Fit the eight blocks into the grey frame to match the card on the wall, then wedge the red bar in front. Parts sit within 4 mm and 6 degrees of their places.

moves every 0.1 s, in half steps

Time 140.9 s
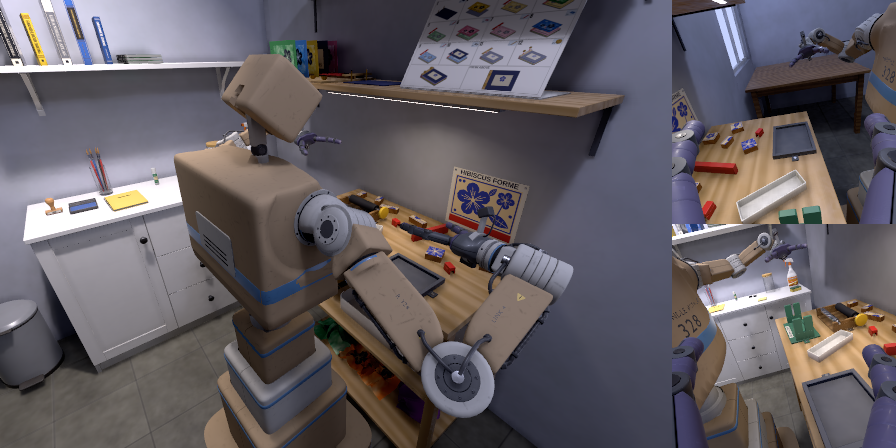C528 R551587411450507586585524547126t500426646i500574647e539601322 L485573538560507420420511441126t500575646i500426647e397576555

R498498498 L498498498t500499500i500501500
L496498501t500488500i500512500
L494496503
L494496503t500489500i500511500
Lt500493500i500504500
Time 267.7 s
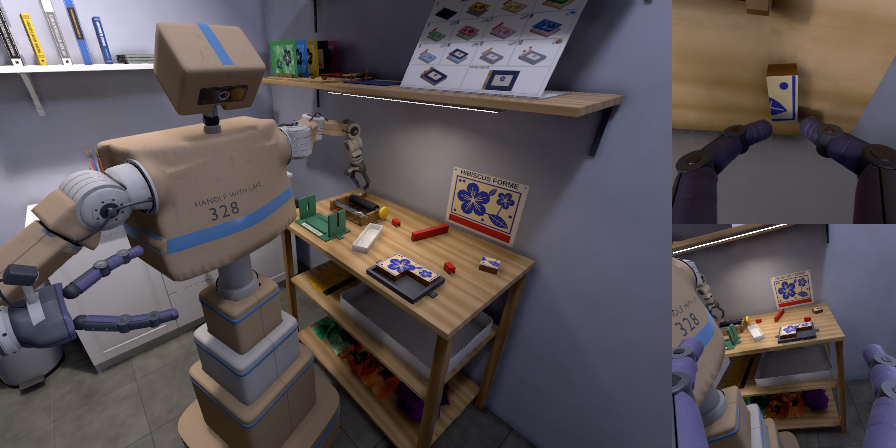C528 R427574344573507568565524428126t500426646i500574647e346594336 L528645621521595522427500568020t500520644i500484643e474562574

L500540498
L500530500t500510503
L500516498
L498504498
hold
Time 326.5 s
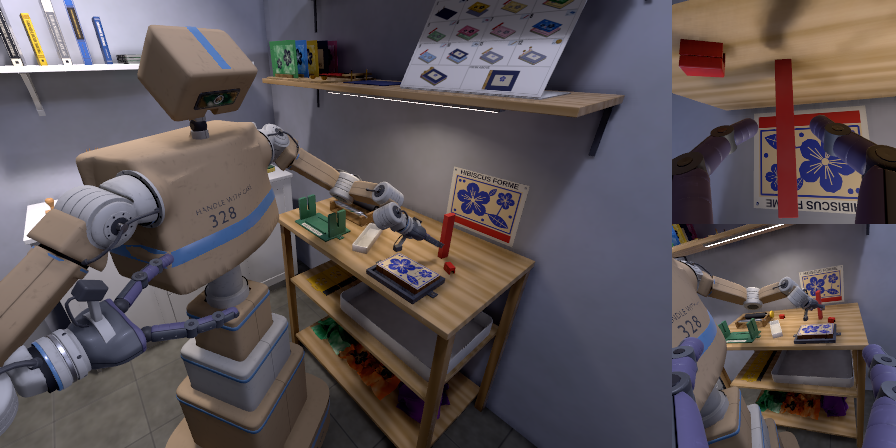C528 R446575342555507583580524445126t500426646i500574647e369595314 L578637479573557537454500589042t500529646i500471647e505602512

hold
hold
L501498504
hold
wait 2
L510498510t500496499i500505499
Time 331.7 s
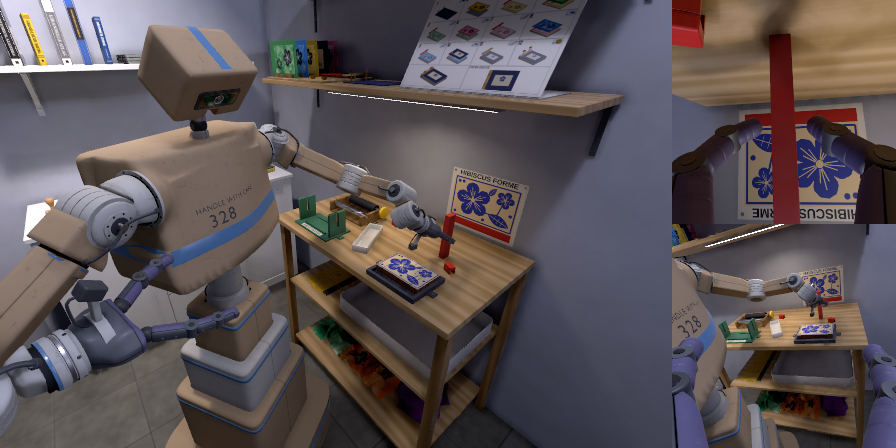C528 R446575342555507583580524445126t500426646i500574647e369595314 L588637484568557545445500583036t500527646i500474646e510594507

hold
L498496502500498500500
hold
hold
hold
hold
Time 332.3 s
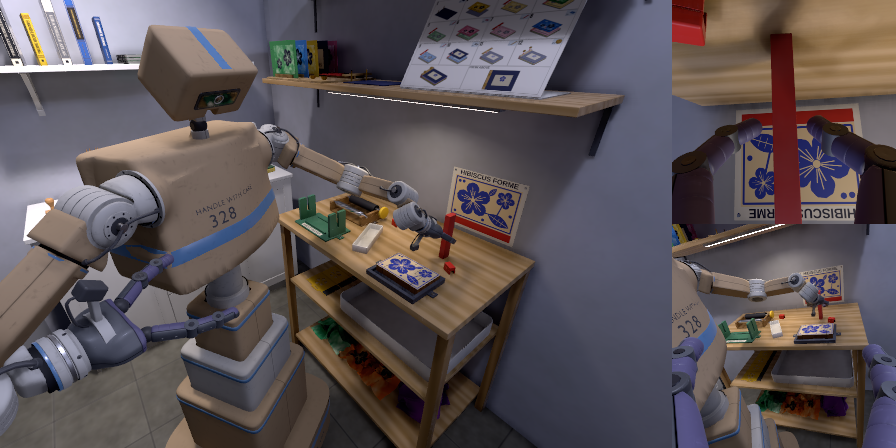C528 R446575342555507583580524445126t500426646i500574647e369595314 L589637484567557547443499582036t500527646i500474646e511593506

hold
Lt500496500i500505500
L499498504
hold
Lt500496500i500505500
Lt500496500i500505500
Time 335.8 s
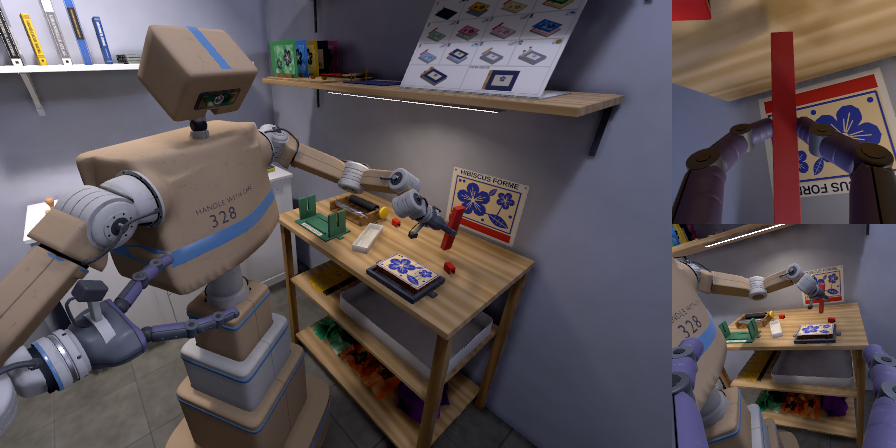C528 R446575342555507583580524445126t500426646i500574647e369595314 L590627480572557539463484592012t500515644i500487645e512591507

L503488483520532511500
L501488484520530509500
L499488484520530509500
L499488484520530509500
L499490484520530509500
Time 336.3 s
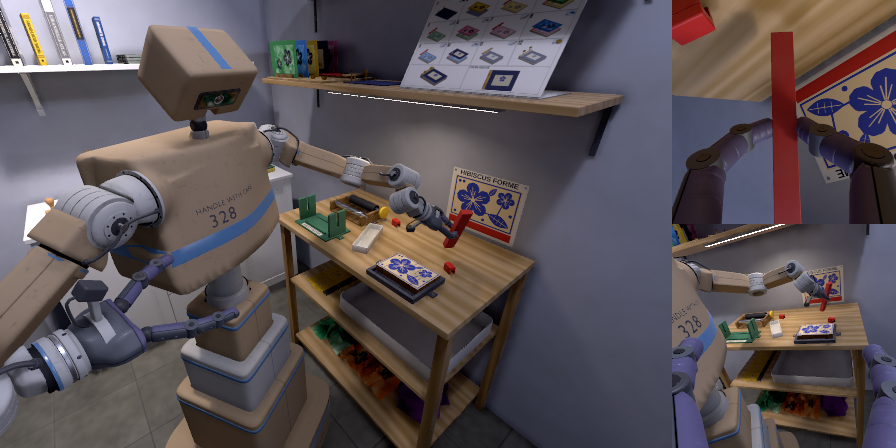C528 R446575342555507583580524445126t500426646i500574647e369595314 L591625474577557529492464593012t500515644i500487645e513587508

L497488484522530508500
L495490485522532508500
L495490485521532506500
L495490485521530506500
L495490485523530506500
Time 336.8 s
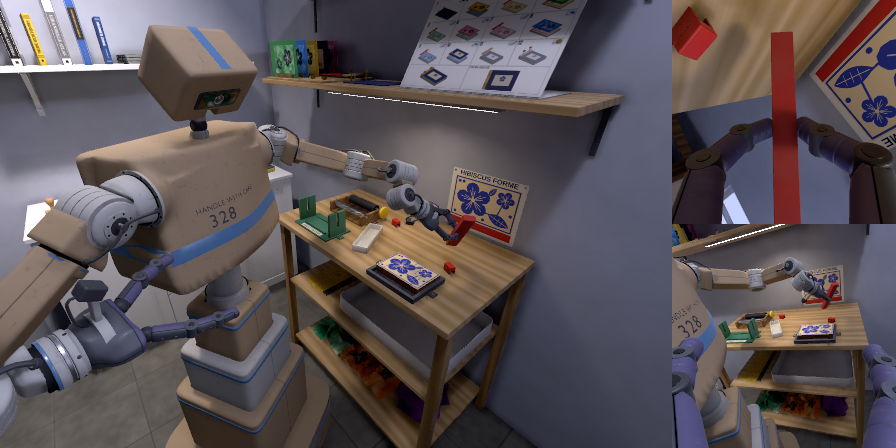C528 R446575342555507583580524445126t500426646i500574647e369595314 L591623469580557518520446582012t500515644i500487645e515582511

L493492485523530506500
L493492485521530504500
L491492483523530504500
L491492485523530504500
L489492486523530504500
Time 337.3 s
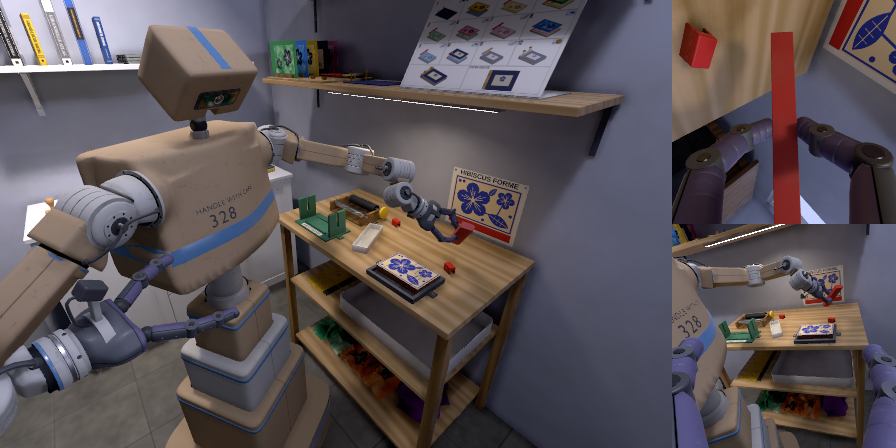C528 R446575342555507583580524445126t500426646i500574647e369595314 L589621464581558508542432560012t500515644i500487645e516578513

L490492488523530504500
L489494486523530504500
L489494486525530502500
L488496488523530502500
L486496488523530502500
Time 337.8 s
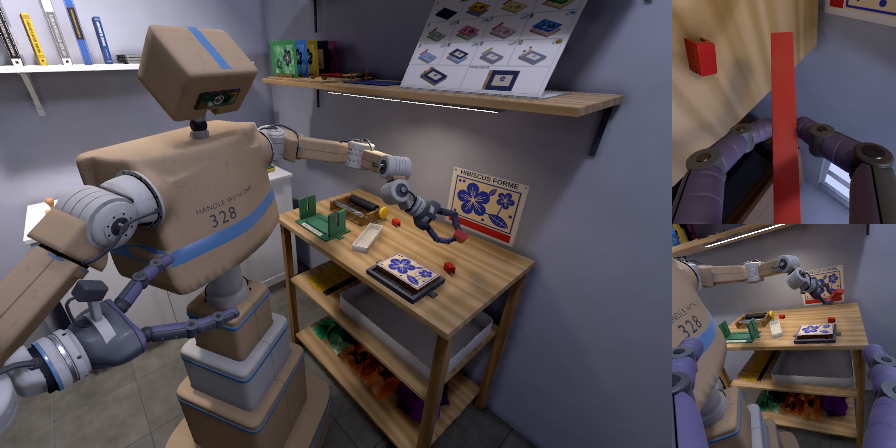C528 R446575342555507583580525445126t500426646i500574647e369595314 L587621460581559499557423530012t500515644i500487645e516574516

L486496488523530502500
L485496486522530500500
L484496489522530500500
L484498489524530500500
L484498489524530500500
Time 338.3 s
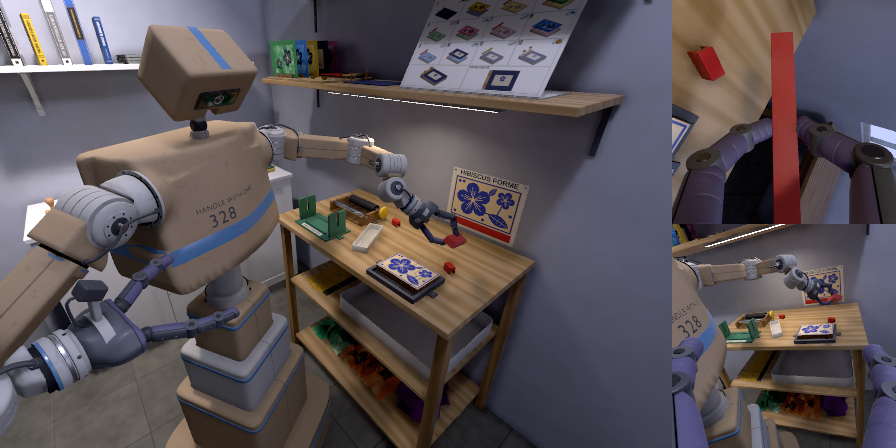C528 R446575342555507583580524445126t500426646i500574647e369595314 L583621456579560490560420496012t500515644i500487645e516570518

L482498489522530500500
L482500491522530500500
L482500491522530498500
L480502491524530498500
L480500491522530498500
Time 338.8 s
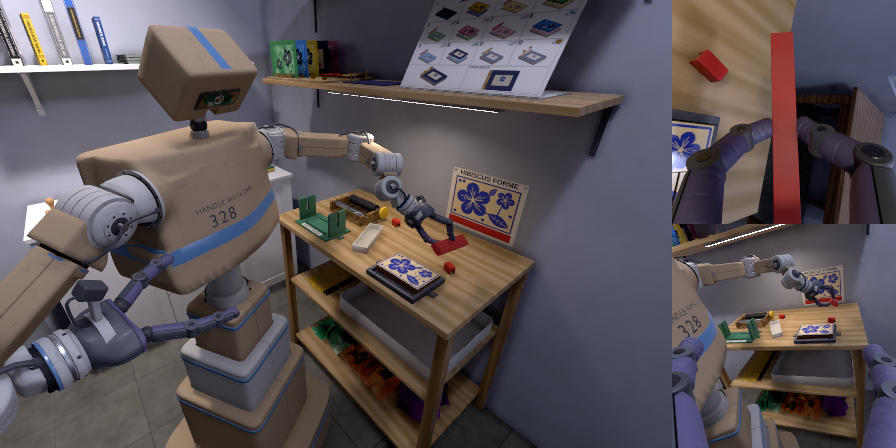C528 R446575342555507583580524445126t500426646i500574647e369595314 L578621452576563481554424463012t500515644i500487645e516568520

L487498496512518500500
hold
L498498502500500500500
hold
L496498503502502500500
L489500498510512498500
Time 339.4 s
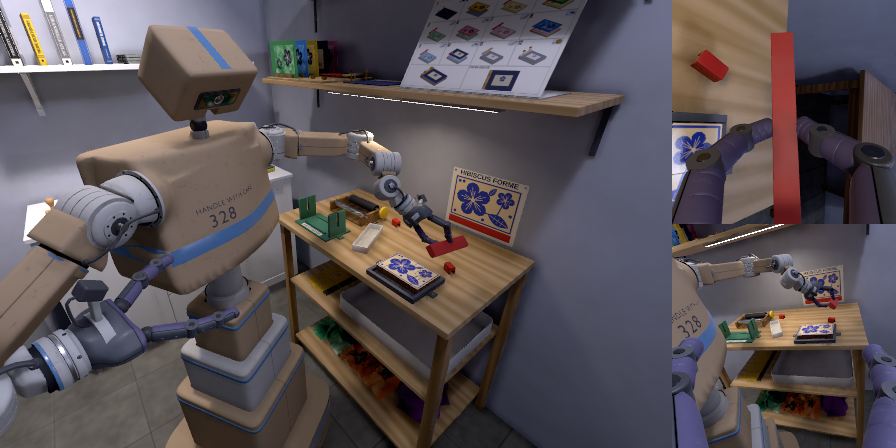C528 R446575342555507583580525445126t500426646i500574647e369595314 L577622451574564479550427454012t500515644i500487645e516567521

L483502495518524497500
L479502494522530498500
L477502494522532498500
L477504494522532496500
L477506494520532496500
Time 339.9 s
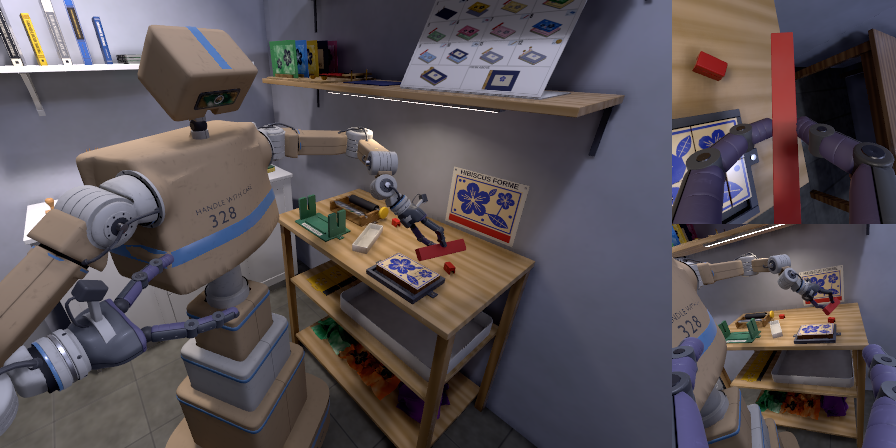C528 R446575342555507583580524445126t500426646i500574647e369595314 L572623449570566473533437430012t500515644i500487645e516565523

L475506496520532496500
L475506496520532496500
L475506496522532496500
L473506497522532496500
L473506497520532496500e499488504
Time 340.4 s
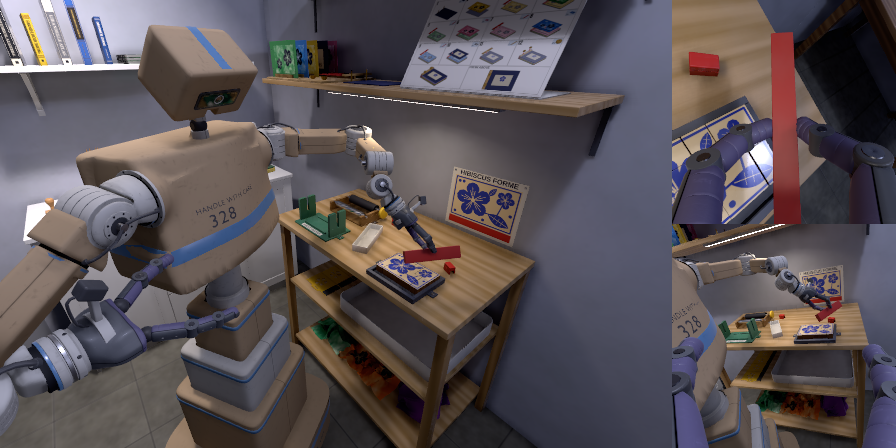C528 R446575342555507583580524445126t500426646i500574647e369595314 L566626447564569467510450414012t500515644i500487645e515564525

L473508499520532496500
L471508499519532494500
L471510499517532495500
L471510499518532497500
L470510501518534497500
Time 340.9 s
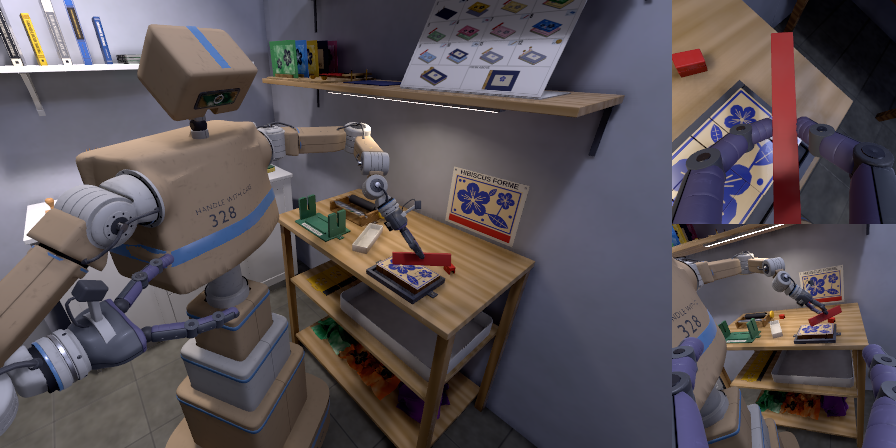C528 R446575342555507583580525445126t500426646i500574647e369595314 L558629446555574461478468408012t500515644i500487645e514562527

L470510503517534495500
L470512503517534495500
L468512504517534495500
L468512504515534495500
L468512504515534493500
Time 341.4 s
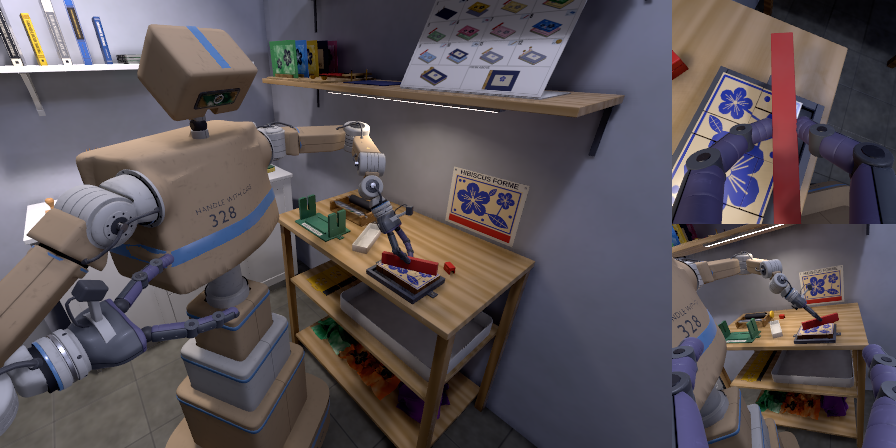C528 R446575342555507583580525445126t500426646i500574647e369595314 L550633446546578457449484416012t500515644i500487645e513562530

L469512506515534493500
L467514506515534495500
L467514506515534495500
L470512505511528496500
L479508506508520497500
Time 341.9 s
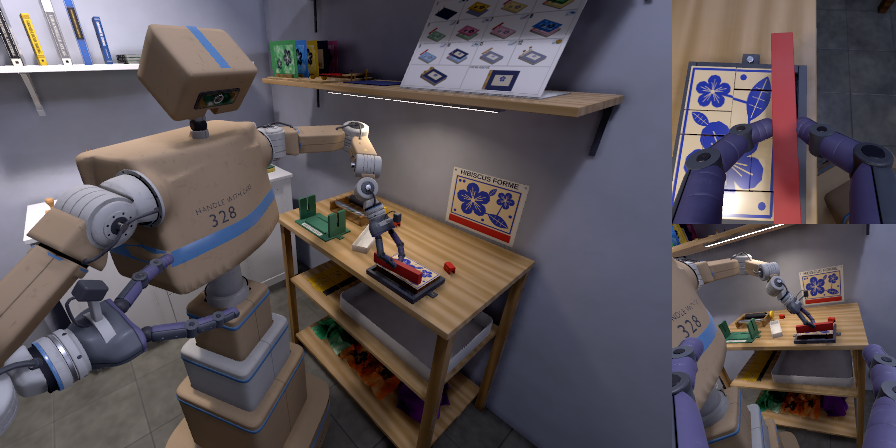C528 R446575342555507583580524445126t500426646i500574647e369595314 L541637447538581455426498433012t500515644i500487645e513563531

L489502504504512499500
hold
L498496502500500500500
hold
L498498502
L502500502507498505500
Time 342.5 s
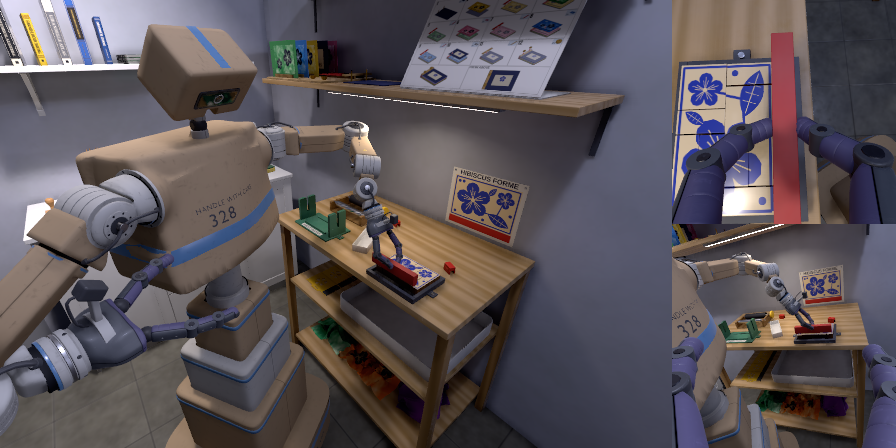C528 R446575342555507583580524445126t500426646i500574647e369595314 L540638448535582456422500437012t500515644i500487645e513563532

L502504502512498508500
L502506500509498506500
L500508500
L498510502
L499510504
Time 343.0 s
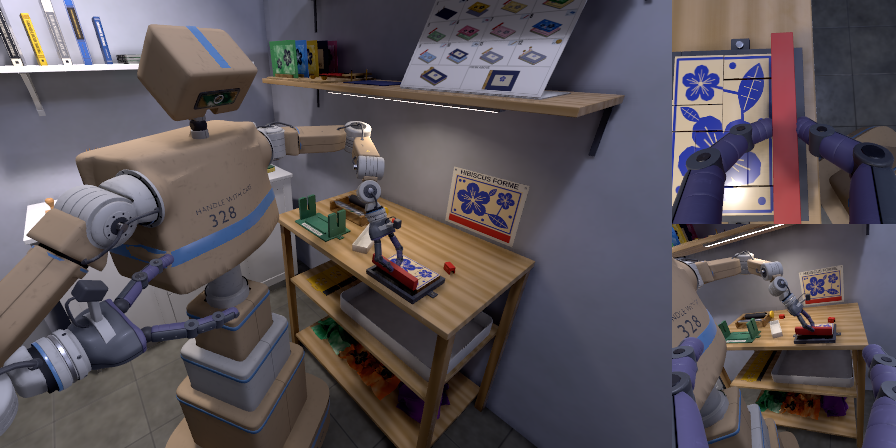C528 R446575342555507583580524445126t500426646i500574647e369595314 L540641447533586461423500436012t500515644i500487645e514562527

L499508504
L498508502
L498510502e502502498
L498510502e502502498
L498508502e502502498
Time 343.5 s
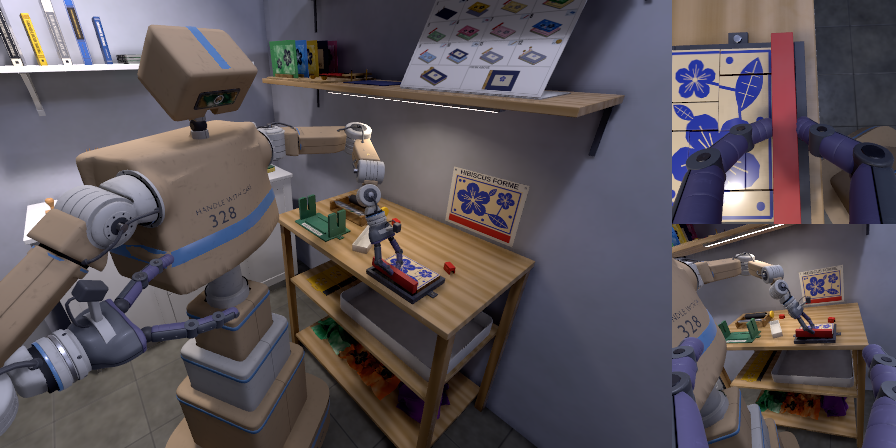C528 R446575342555507583580525445126t500426646i500574647e369595314 L541644448533586461423500436012t500515644i500487645e514563527

L498508500
L502506498
L502506498498502498500
L500508502
L499510504495500497500
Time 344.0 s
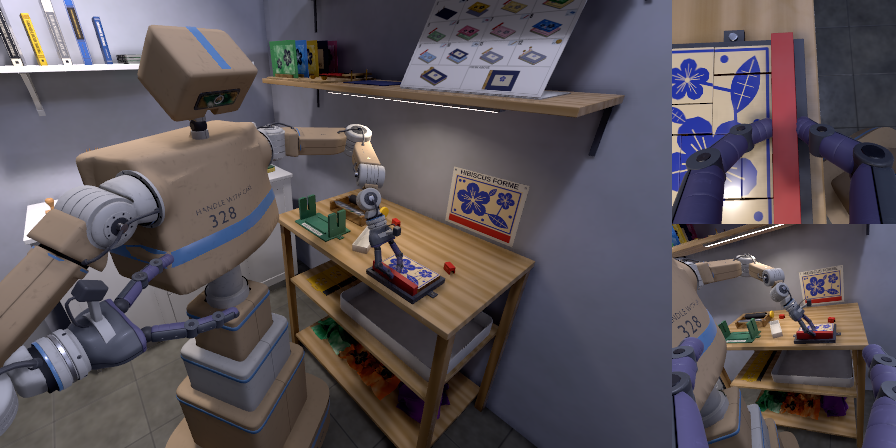C528 R446575342555507583580524445126t500426646i500574647e369595314 L541646447533585460422500437012t500515644i500487645e514565526

L497510505493500495500
L495508505493500493500
L495508507493500495500
hold
L500496502503500504500
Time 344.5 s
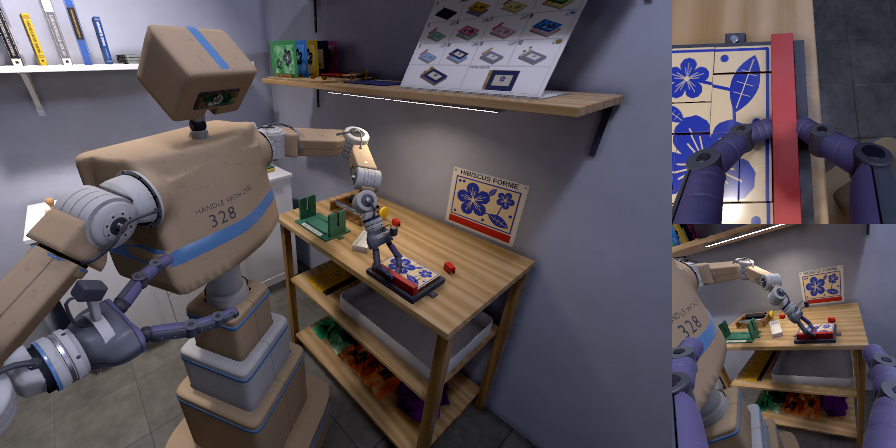C528 R445575342555507583580524445126t500426646i500574647e369595314 L541647447537582455423500437012t500516644i500487645e513568530

hold
L500498500502500502500
hold
hold
hold
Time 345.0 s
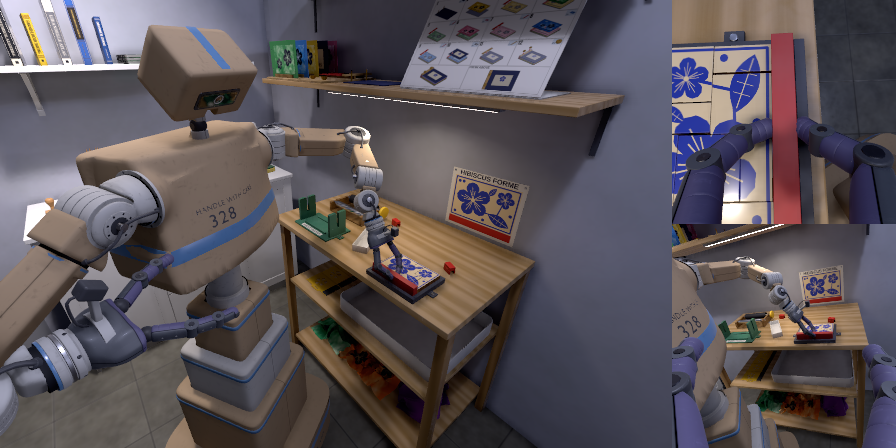C528 R446575342555507583580524445126t500426646i500574647e369595314 L541647447535583457423500437012t500515644i500487645e513567529

L498498502
L496500503498500498500
L497504505495500497500
L497506507495500497500
L497508507
hold
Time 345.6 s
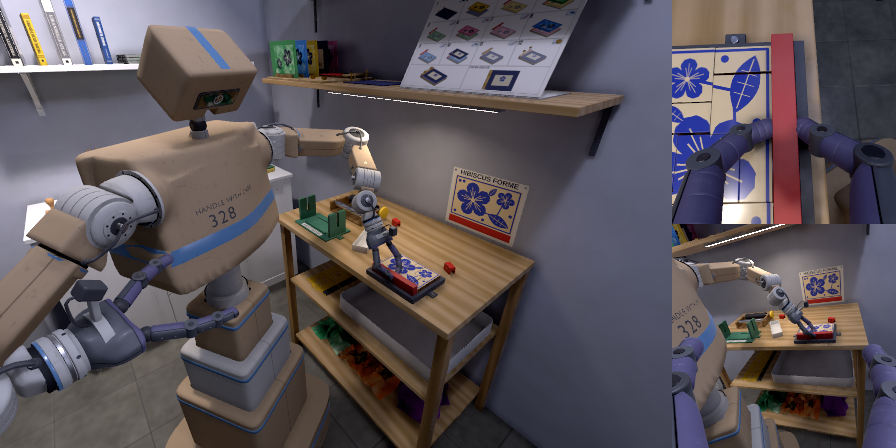C528 R445575342555507583580524445126t500426646i500574647e369595314 L541647447537581454423500437012t500515644i500487645e512568531

hold
L497502505t500482492i500528486
L496498503t500497499i500505499
L498498502t500502500i500499500
L498496502500500502500t500503500i500496500
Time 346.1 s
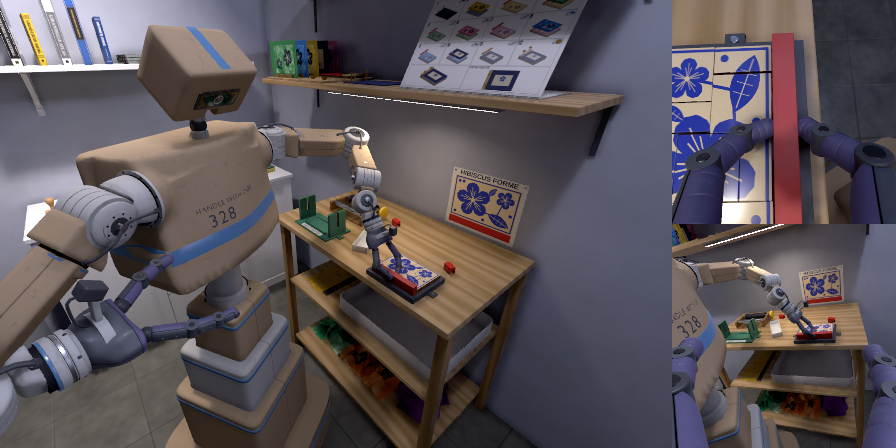C528 R446575342555507583580524445126t500426646i500574647e369595314 L540647447537581455422500437015t500518645i500486646e513568531

Lt500503500
L498490502
L498468502t500500499i500497500
L498444502t500501500i500496500
L494422501t500502501i500496501
